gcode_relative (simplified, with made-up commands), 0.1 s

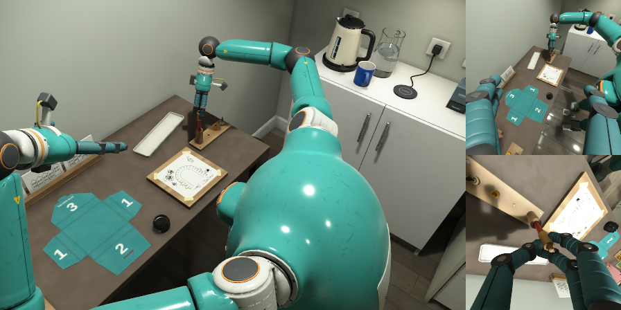R 456 -423 145, 3 35 -94, -41 86 30, 0, tips 0 -8 143, 12 15 146, -12 -5 140. L 421 135 500, 13 -80 -59, -99 -15 -3, 126, tips 0 75 145, 12 -74 147, -12 -74 147. Base. Camera -18 533 999, 23 -67 -70, -93 -37 5

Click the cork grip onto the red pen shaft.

G4 P0
